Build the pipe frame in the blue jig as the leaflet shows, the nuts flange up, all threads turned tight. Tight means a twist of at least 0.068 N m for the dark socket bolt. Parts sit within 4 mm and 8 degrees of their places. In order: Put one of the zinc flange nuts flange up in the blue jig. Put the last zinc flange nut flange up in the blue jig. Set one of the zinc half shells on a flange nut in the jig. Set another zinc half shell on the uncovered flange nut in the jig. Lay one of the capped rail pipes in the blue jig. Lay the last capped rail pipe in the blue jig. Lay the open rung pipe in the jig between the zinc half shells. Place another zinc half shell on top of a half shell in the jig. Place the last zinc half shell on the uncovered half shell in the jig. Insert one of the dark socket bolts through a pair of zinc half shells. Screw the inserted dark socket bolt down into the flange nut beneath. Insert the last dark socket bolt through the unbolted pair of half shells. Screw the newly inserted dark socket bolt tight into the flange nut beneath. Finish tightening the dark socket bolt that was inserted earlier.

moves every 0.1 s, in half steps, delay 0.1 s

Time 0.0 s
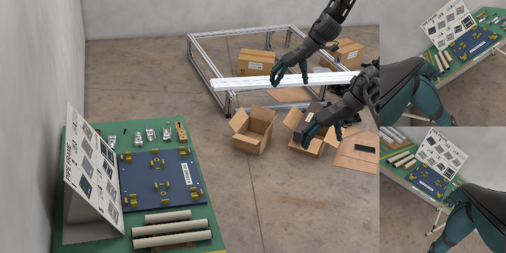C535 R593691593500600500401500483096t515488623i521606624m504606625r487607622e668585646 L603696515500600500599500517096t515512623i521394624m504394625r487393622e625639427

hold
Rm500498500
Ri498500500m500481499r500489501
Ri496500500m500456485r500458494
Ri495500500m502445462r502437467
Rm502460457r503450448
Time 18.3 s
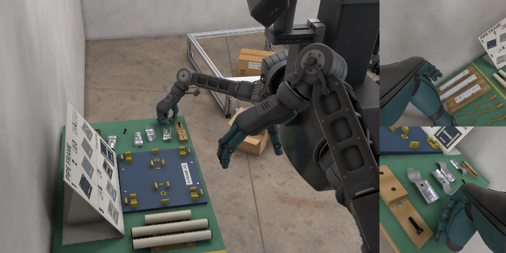C535 R482772642500600500415500447001t517534606i518557608m506543572r490540564e578717615 L533639425500600500599500517096t515512623i521394624m504394625r487393622e583640357

Rm500500497r500500497
Rm500500497r500500497
hold
Rm500500497r500501498
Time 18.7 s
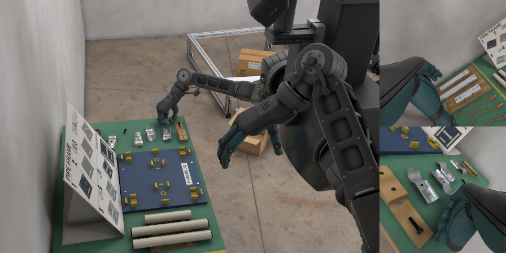C535 R482772642500600500415500447001t517534606i518557608m506544568r490540560e578717615 L533639425500600500599500517096t515512623i521394624m504394625r487393622e583640357

hold
hold
R500482498
R499464494
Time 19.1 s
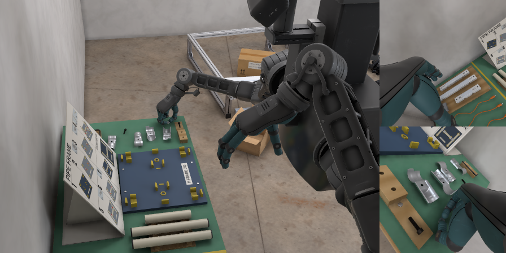C535 R482771642500600500415500447001t517534606i518557608m506544566r490541559e578717615 L533639425500600500599500517096t515512623i521394624m504394625r487393622e583640357

R499450472
R500450445500502500500
R501466413500506500500
R501486392500510500500
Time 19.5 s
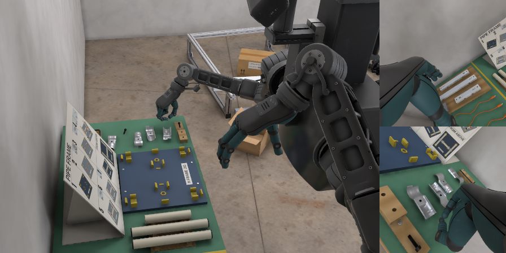C535 R482762629500600501414500449001t517534606i518557608m506544566r490541559e583718614 L533639425500600500599500517096t515512623i521394624m504394625r487393622e583640357

R501498382498510500500
R501500380498510500500
R499500382498508500500
R499500382500508500500
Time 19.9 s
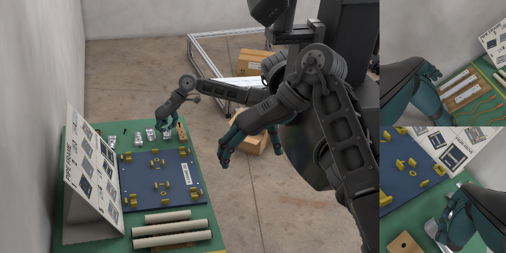C535 R482762608500600500411500455001t517534606i518557608m506544566r490541559e589722607 L533639425500600500599500517096t515512623i521394624m504394625r487393622e583640357

R501500382500508500500
R501500380498510500500
R501500382498510500500
R499500382498508500500e497530450
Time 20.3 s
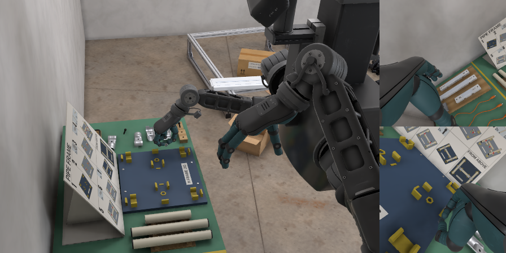C535 R482762581500600500408500462001t517534606i518557608m506544566r490541559e591727600 L533639425500600500599500517096t515512623i521394624m504394625r487393622e583640357

R499498382500508500500e494532446
R499498382500508500500e490532443
R501500382500508500500
R501500382498508500500
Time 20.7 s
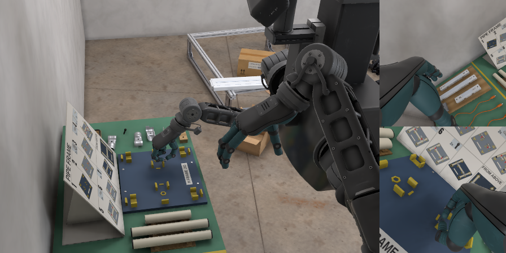C535 R482762561500600500406500466001t517534606i518557608m506544566r490541559e589733588 L533639425500600500599500517096t515512623i521394624m504394625r487393622e583640357

R502500384498510500500
R500500386500510502500
R500504400500508502500e477514463
R502512418500506500500e478508482
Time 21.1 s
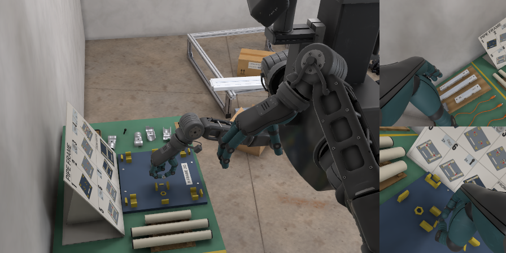C535 R482762536499600500404499473001t517534606i518557608m506544566r490541559e586738577 L533639425500600500599500517096t515512623i521394624m504394625r487393622e583640357

R499522451e488504490
R501528471
R502520487
R502508498
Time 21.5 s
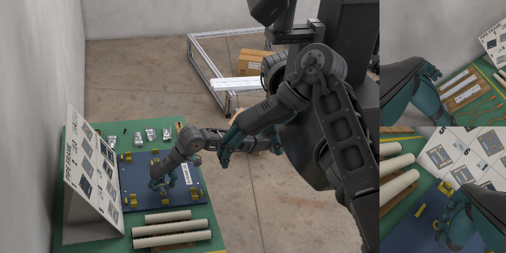C535 R482767530500600500403500474001t517534606i518557608m506544566r490541559e585738575 L533639425500600500599500517096t515512623i521394624m504394625r487393622e583640357

hold
hold
hold
hold
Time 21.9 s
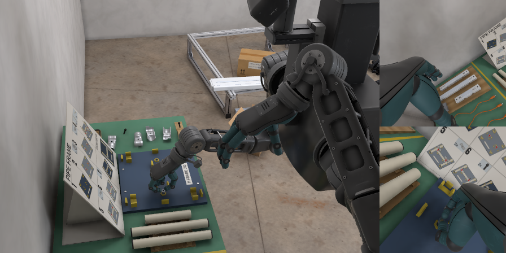C535 R482767530500600500403500474001t517534606i518557608m506544566r490541559e585738575 L533639425500600500599500517096t515512623i521394624m504394625r487393622e583640357

R498502502502496500500
R498504502502492502500
R498506502502488502500
R501508504502486502500
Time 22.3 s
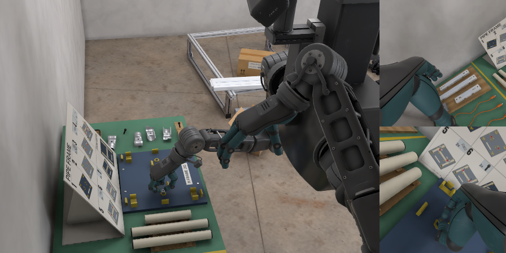C535 R482767531499600501405500470001t517534606i518557608m506544566r490541559e584738577 L533639425500600500599500517096t515512623i521394624m504394625r487393622e583640357

R500506502
R500506502
R500506498500498500500
R500506500
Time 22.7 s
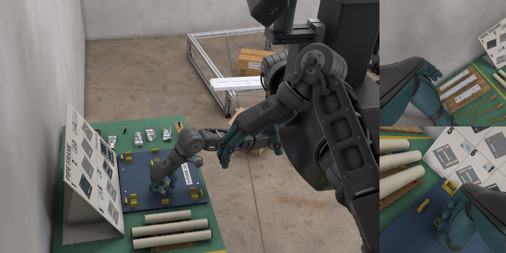C535 R482769531499600502406499465001t517534606i518557608m506544566r490541559e584738579 L533639425500600500599500517096t515512623i521394624m504394625r487393622e583640357

R498506500
R500506500
R500504500
hold
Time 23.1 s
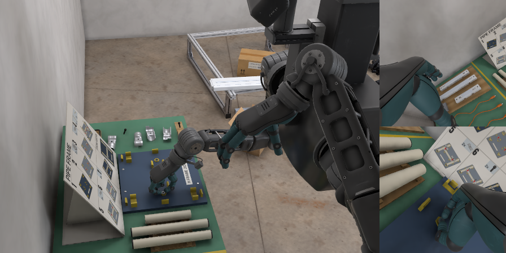C535 R481770531499600502406499465001t517534606i518557608m506544566r490541559e584738579 L533639425500600500599500517096t515512623i521394624m504394625r487393622e583640357

hold
Rt500501499i500498499
Rt499500500i500499500
Rt500498500i500502500
Rt500495502i499505500
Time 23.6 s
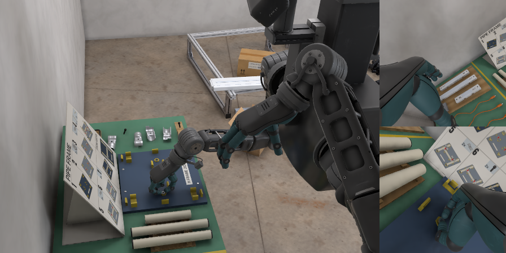C535 R481770531499600502406499465002t517534606i518557608m506544566r490541559e584738579 L533639425500600500599500517096t515512623i521394624m504394625r487393622e583640357

Rt500494501i499508500m500500502r500500502
Rt500498500i499506500m500500505r500499504
Rm500500506r500499505
Rm500500505r500499504
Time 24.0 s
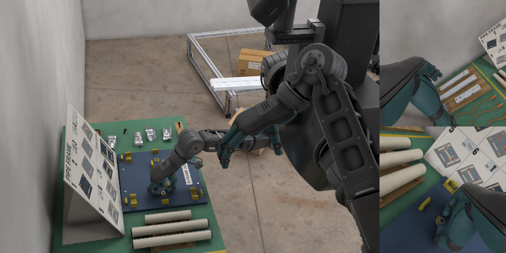C535 R481770531499600502406499465010t517529607i518564608m506543571r490540563e584738579 L533639425500600500599500517096t515512623i521394624m504394625r487393622e583640357

Rm500500503r500500503
Rm500500502
Ri500499500
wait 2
R500484500
R500468500
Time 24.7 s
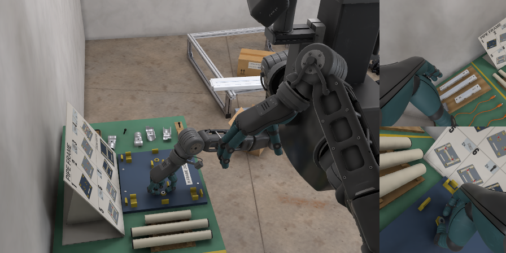C535 R482769531499600502406500465009t517530607i518564608m506543574r490540566e584738579 L533639425500600500599500517096t515512623i521394624m504394625r487393622e583640357

R500446500
R500436500
R498440500
R498458500
